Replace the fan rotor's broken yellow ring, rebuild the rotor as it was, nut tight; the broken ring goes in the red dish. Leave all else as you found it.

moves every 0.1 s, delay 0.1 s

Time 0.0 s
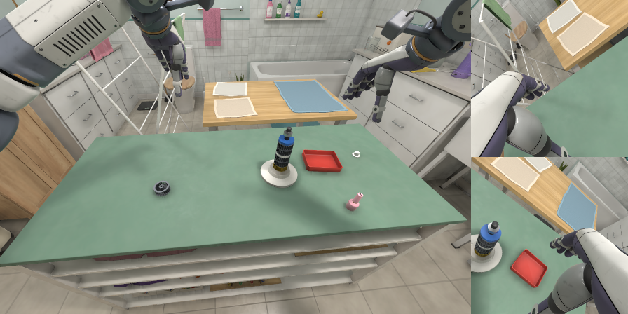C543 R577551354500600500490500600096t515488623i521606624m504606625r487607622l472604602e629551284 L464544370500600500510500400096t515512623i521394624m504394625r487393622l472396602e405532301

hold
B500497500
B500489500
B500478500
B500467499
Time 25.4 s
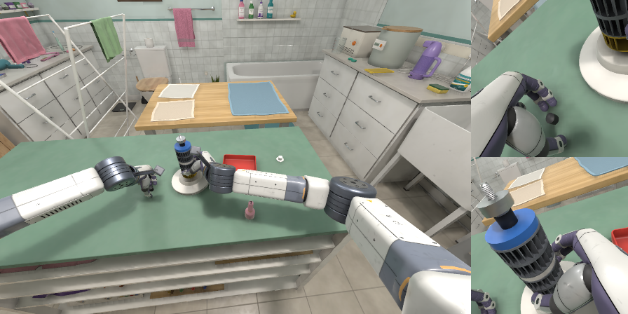C543 R456620368420557520524500597049t516514624i525577625m506577625r490543556l478542551e569594315 L420636355500600500518500402044t515487623i524428625m506427625r490459564l479461559e371574268

L499497501t500493501m500499500e499494501
L500492501
L501485501500501500500
L502479501500504500500i500501500
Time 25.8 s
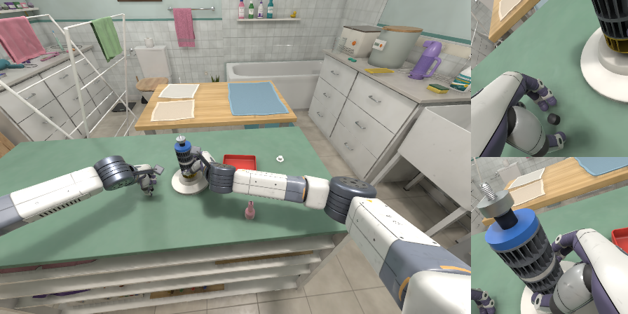C543 R456620368420557520524500597049t516514624i525577625m506577625r490543556l478542551e569594315 L420634355500600500518500402039t516481624i524426625m506426625r490460566l478461559e371572268

L503473502500507500500
L506469502500511500500
L508468503500514500500
L510467504500517499500
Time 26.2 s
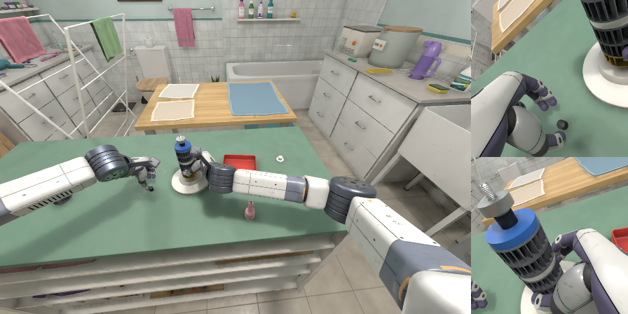C543 R456620368420557520524500597049t516514624i525577625m506577625r490543556l478542551e569594315 L421625356499600500510500401039t516480624i524427625m506426625r490460566l478461559e370569268

L511465505500519499500
L511463505500520500500
L511463505500520500500
L512464505500520500500
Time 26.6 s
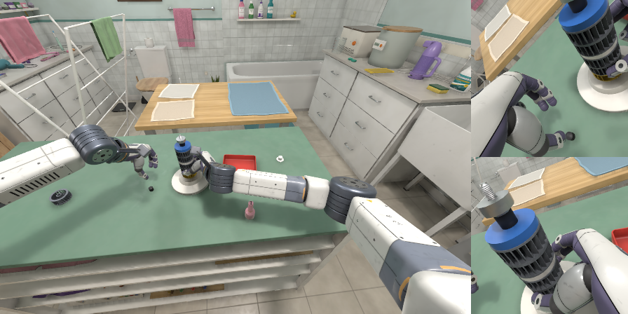C543 R456620368420557520524500597049t516514624i525577625m506577625r490543556l478542551e569594315 L425612357500600501486501401038t516480624i524427625m506426625r490460566l478461559e369565268

L512463505500521500500e503485508
L512463505500521500500
L511463505500521500500
L512464505500520500500
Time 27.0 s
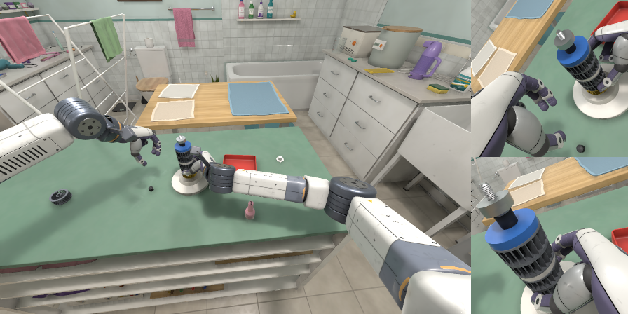C543 R456620368420557520524500597049t516514624i525577625m506577625r490543556l478542551e569594315 L431596359500600501457501410038t516480624i524427625m506426625r490460566l478461559e371559272

L511463505500520500500
L512466505499520500500
Rt500523496i498489498 L514469505500521500500
L518477506500521500500
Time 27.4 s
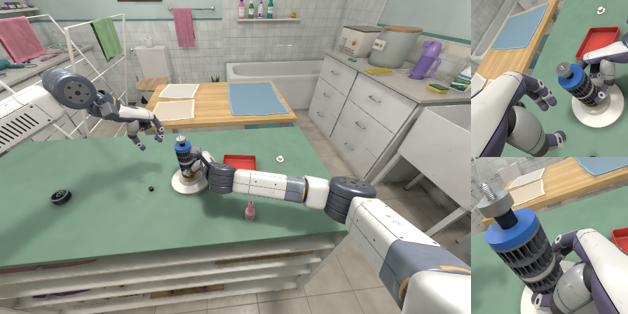C543 R456620368420557520524500597049t516514624i525577625m506577625r490543556l478542551e569594315 L434584361500600500437500422038t516480624i524427625m506426625r490460566l478461559e374556277

L520485508500520500500
L523492510500520500500
L525497510500520500500
Re500500500 L525500510500519500500e522497523
